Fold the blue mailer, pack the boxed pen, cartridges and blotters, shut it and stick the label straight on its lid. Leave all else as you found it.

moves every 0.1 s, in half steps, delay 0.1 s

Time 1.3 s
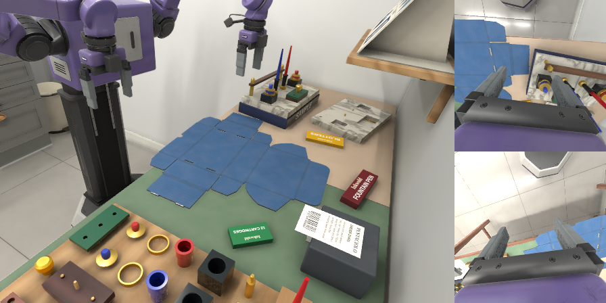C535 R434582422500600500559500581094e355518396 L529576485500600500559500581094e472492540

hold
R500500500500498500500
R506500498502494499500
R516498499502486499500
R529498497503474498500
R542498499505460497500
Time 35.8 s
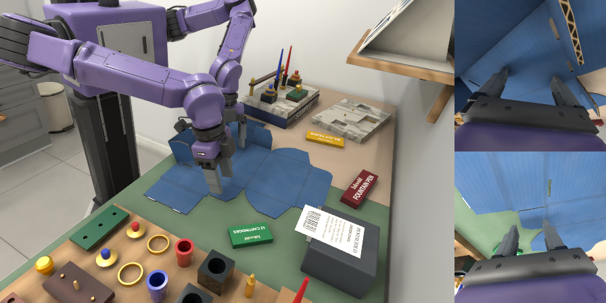C535 R511610377526597496543492590050e415539387 L513615425508596474595500530088e519530516

R510536505
R510518510
R511508512
R511502512
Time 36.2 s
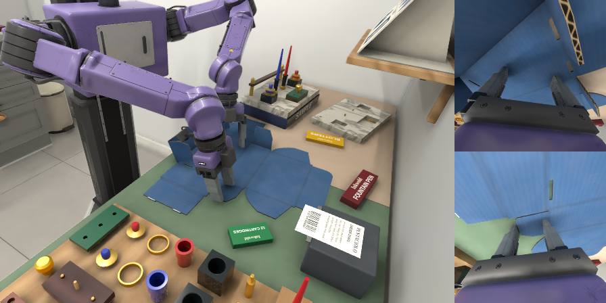C535 R512616378526596495544492589051e417542387 L513615425508596474595500530088e519530516

R510494507
R510482510501500499500
R512470513
R514464517
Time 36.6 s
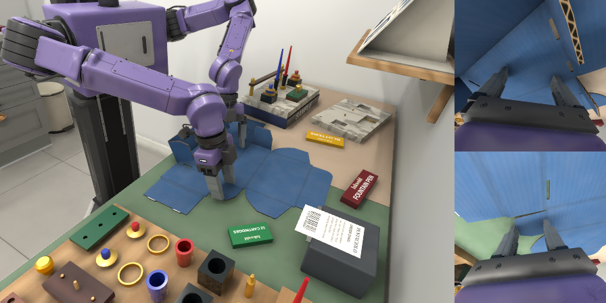C535 R512614378526596494545493589052e417541388 L513615425508596474595500530088e519530516

R518460525
R520462530
R524466538e510488510
R527476543
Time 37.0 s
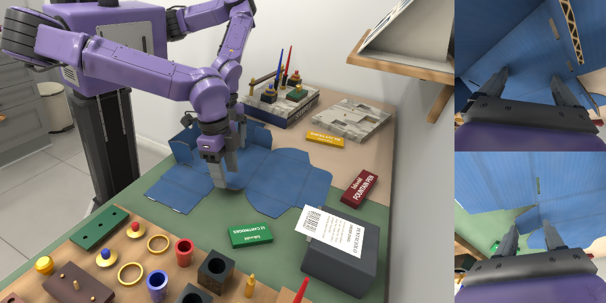C535 R513606381526596494545494589052e418537389 L513615425508596474595500530088e519530516

R530484546
R531494550
R532504552
R535518555
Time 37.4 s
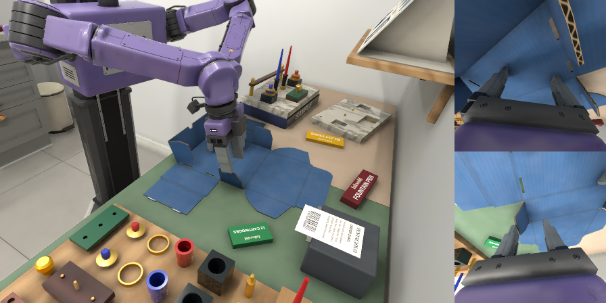C535 R517601388526596493545494589051e420534392 L513615425508596474595500530088e519530516

R536532559
R536550556e532524519
R534568551
R526580536
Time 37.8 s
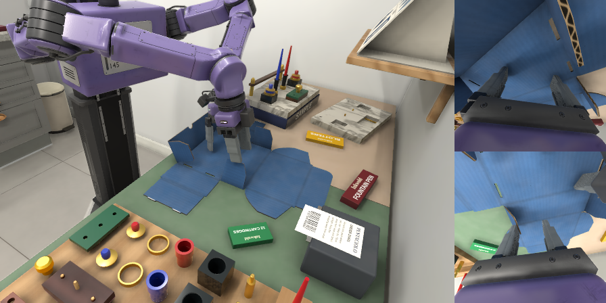C535 R523602399527596494544493589049e425534396 L513615425509596473595500530088e519530516

R520578525 L504528499
R511544514
R503502503
R490454487
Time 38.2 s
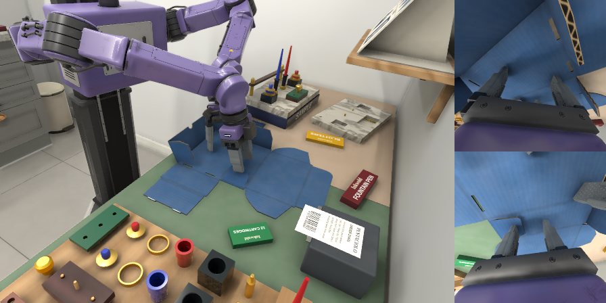C535 R525613403527596495545492589050e430539398 L513615425508596474595500530088e519530516

R475420477e462456480
R463410475e451452474
R457420475
R464442479
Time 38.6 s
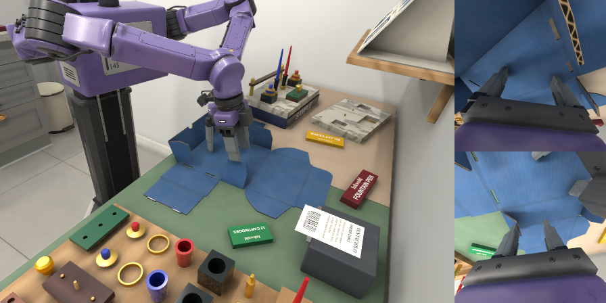C535 R520601400527596495544492589050e425533396 L513615425508596474595500530088e519530516

hold
R495490491
hold
hold
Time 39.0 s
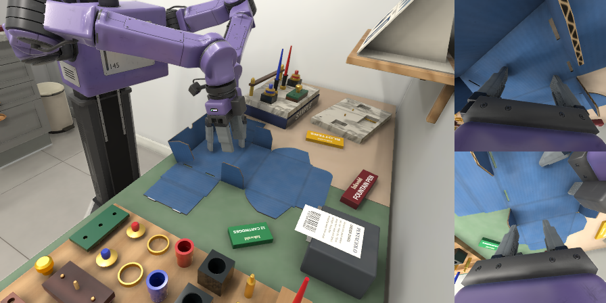C535 R516595398527596495545492589050e419529393 L513615425508596474595500530088e519530516

hold
hold
R484504477
R459504456
